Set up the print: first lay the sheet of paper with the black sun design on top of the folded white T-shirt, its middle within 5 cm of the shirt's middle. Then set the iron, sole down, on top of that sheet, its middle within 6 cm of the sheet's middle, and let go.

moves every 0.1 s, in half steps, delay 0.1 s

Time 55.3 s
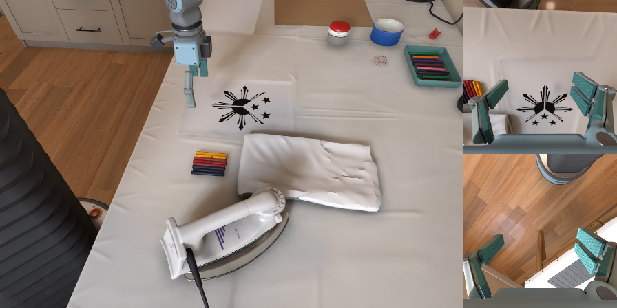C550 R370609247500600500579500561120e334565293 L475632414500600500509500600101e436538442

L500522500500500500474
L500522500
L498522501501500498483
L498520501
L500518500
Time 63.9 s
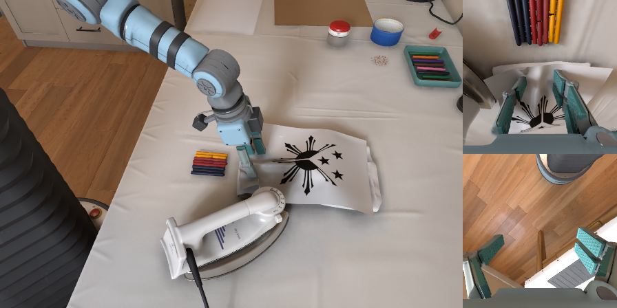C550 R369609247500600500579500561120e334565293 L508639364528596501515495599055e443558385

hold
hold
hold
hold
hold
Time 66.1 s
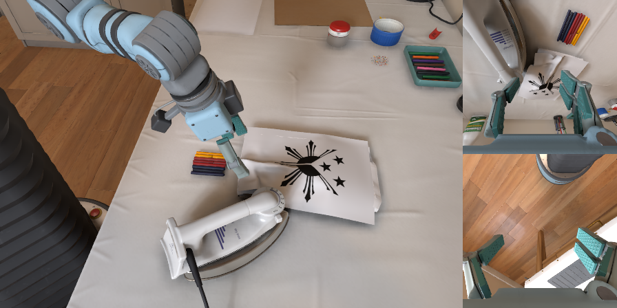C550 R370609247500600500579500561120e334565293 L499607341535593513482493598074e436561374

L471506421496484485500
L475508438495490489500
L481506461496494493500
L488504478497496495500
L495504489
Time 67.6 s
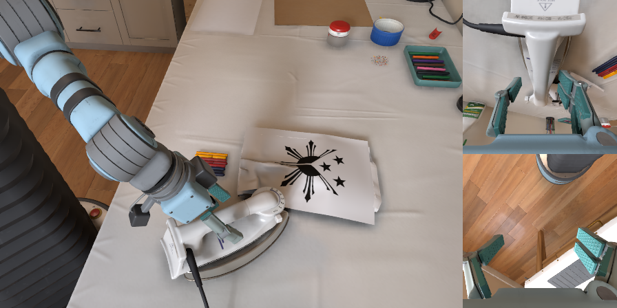C550 R370610247500600500579500561120e334565293 L495624320547588511460509591060e429557356

L499506498498500501460
L500500500498500501460
L502500499498500499476
hold
hold
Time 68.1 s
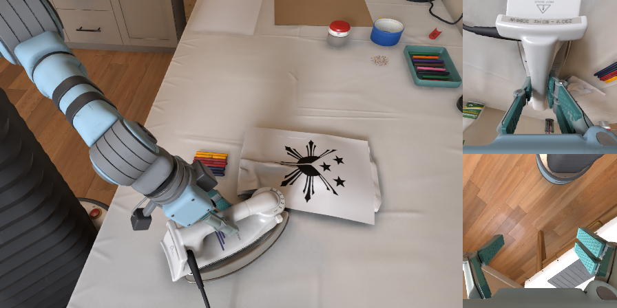C550 R369610247500600500579500561120e334565293 L495625320546588511460510591024e429557356

hold
hold
hold
L502500499
L504500499
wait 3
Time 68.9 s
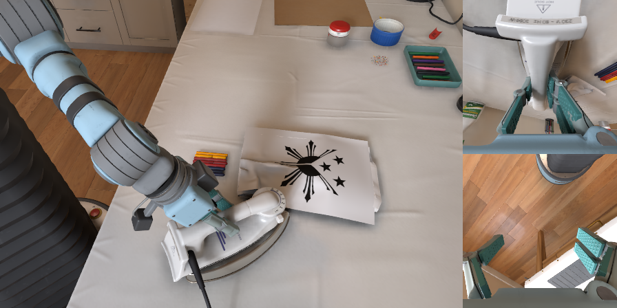C550 R370610247500600500579500561120e334565293 L495625320547588511460510591024e429556356

L500478500
L500456500
L502438499
L501436502
L500444500
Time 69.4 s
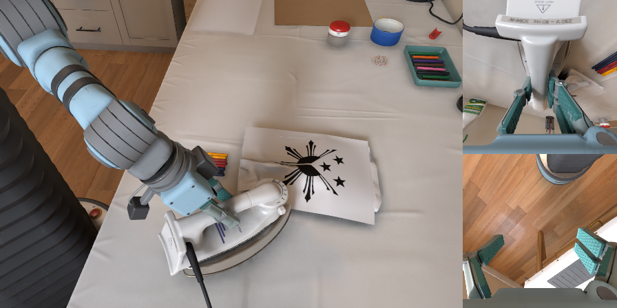C550 R370610247500600500579500561120e334565293 L495616320546588510460510591024e428559358

L500456500
L500476500
L498484501
hold
hold
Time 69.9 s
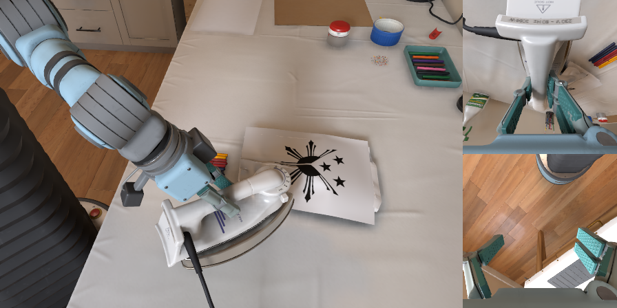C550 R370610247500600500579500561120e334565293 L495609320547588510460511591024e428559359

hold
hold
L496492499
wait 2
L496494501
hold
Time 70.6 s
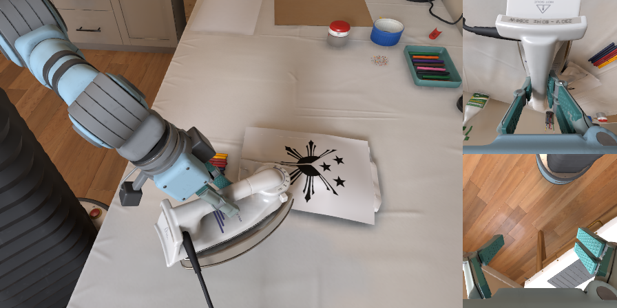C550 R370610247500600500579500561120e334565293 L495609320547588510460510591024e428560359

hold
L516494521500508500500
L535494545500516500500
L551494567501524498500
L558496580501526498500
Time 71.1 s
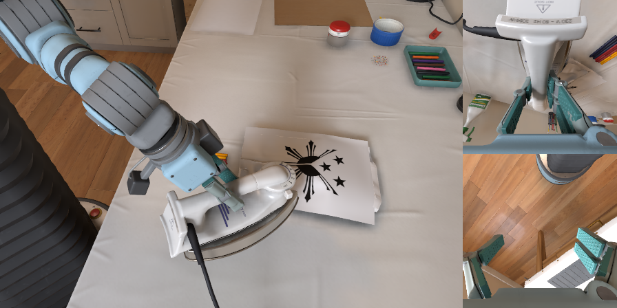C550 R370610246500600500579500561120e334565293 L498609324546588507466511593024e430561364

L563494582501526498500
L564492584503526497500
L563492581503526497500
L563492581503528497500
L558494580503526497500
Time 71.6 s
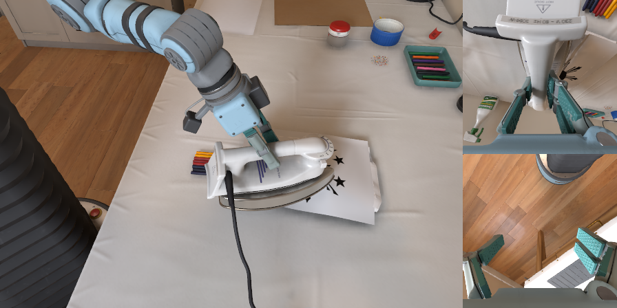C550 R370610247500600500579500561120e334565293 L516609345547588494491512599024e441559385

L556498576503524497500
L540514558503516497500
L524532535504508499500
L506540515502504499500
L499536502
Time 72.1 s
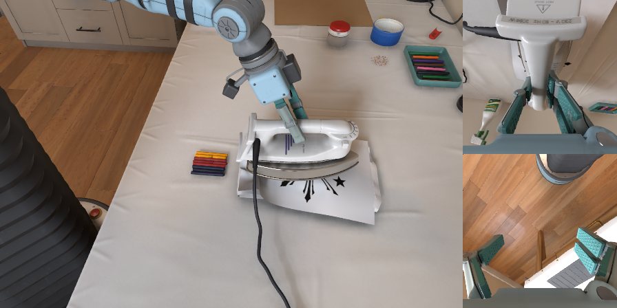C550 R370609247500600500579500561120e334565293 L529614361546588485511511599024e448552393

L496532499
L496522499
L496510499
L496502499
hold
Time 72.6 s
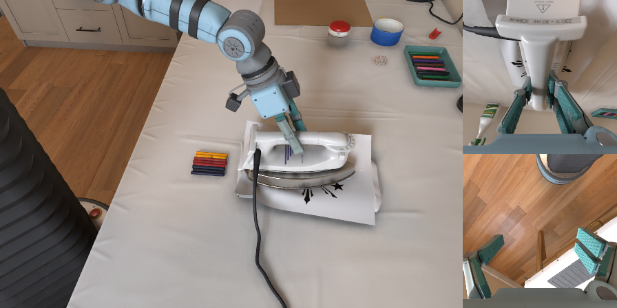C550 R370610247500600500579500561120e334565293 L529621362546588485512511599024e449551388

hold
L498504499500500500540
L498504499500500500540
L498500499502500499540
hold
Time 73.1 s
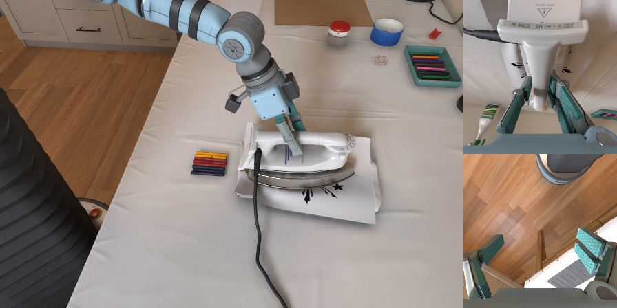C550 R370609247500600500579500561120e334565293 L529622361545588485512511599035e449551388

hold
hold
L501500502500500500505
L501482502
L501456504500500500505
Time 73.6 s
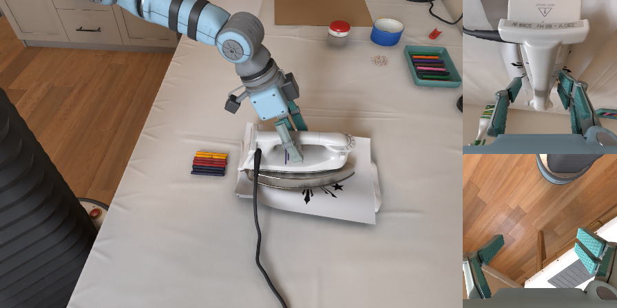C550 R370610247500600500579500561120e334565293 L529622361546588486512510599070e449551388

L492436508
L481424513498500501500
L464424514
L452434513
L453450510
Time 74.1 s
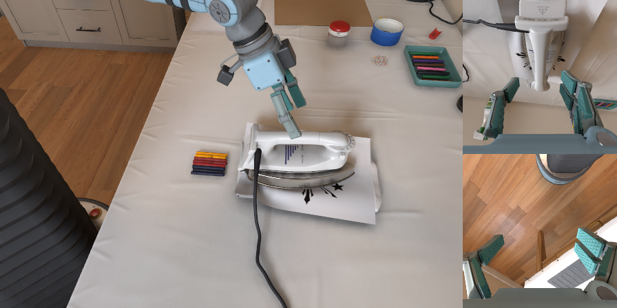C550 R370610247500600500579500561120e334565293 L525605364547587486511510599075e446553403

L460464506
L476482504
hold
hold
L500500500501500502500
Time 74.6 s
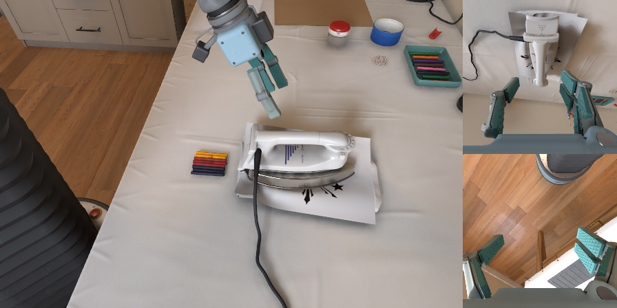C550 R369609247500600500579500561120e334565293 L516597365546587485511511599075e445551414

hold
hold
hold
hold
hold
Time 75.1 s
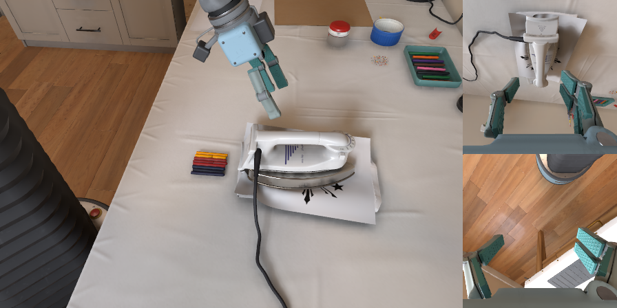C550 R370609247500600500579500561120e334565293 L516597365546588486511510599075e445551414

hold
hold
hold
hold
hold
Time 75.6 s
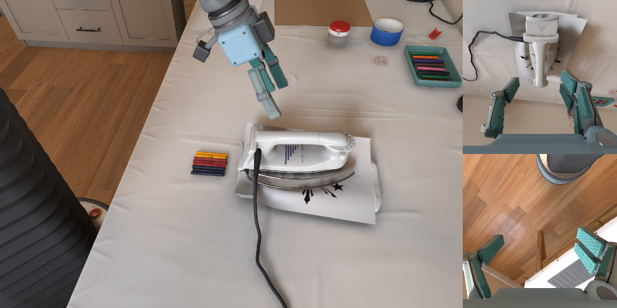C550 R370609247500600500579500561120e334565293 L517597365545588486511510599075e445551414

done
